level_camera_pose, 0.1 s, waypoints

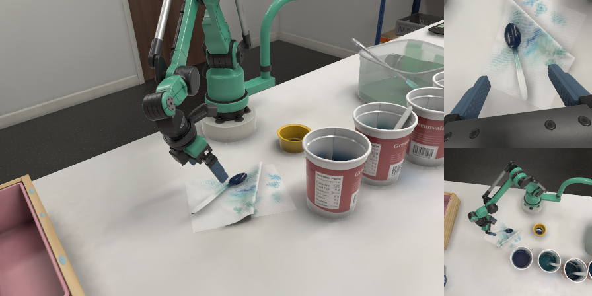R -64 423 594, 32 90 29, 67 0 -74, 76. Camera 1370, -4 54 84, 100 8 0
R484606399532590529567500426076

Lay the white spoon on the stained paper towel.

R483593398533590529566500425076
